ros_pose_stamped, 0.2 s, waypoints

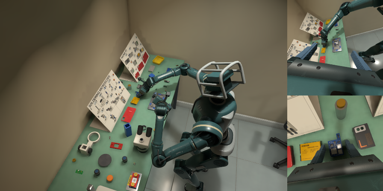R 649 -250 27, 54 -2 -84, -4 -100 0, 64. L 366 61 372, 17 -84 -52, -85 15 -51, 110. Base. Camera 161 987 1451, 23 -63 -74, -95 -31 -3
right_pose: {position: {x: 0.6493, y: -0.2505, z: 0.0270}, orientation: {x: 0.960, y: -0.020, z: 0.279, w: 0.003}}
right_gripper: {position: 0.0636}
left_pose: {position: {x: 0.3660, y: 0.0615, z: 0.3722}, orientation: {x: 0.465, y: -0.738, z: 0.456, w: 0.174}}
left_gripper: {position: 0.1100}
base: {forward: 0.0000, left: 0.0000, turn_left: 0.000}

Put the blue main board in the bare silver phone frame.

right_pose: {position: {x: 0.6496, y: -0.2509, z: 0.0277}, orientation: {x: 0.960, y: -0.013, z: 0.280, w: 0.001}}
right_gripper: {position: 0.0366}
left_pose: {position: {x: 0.3664, y: 0.0619, z: 0.3718}, orientation: {x: 0.467, y: -0.738, z: 0.453, w: 0.178}}
base: {forward: -0.0006, left: -0.0002, turn_left: 0.000}
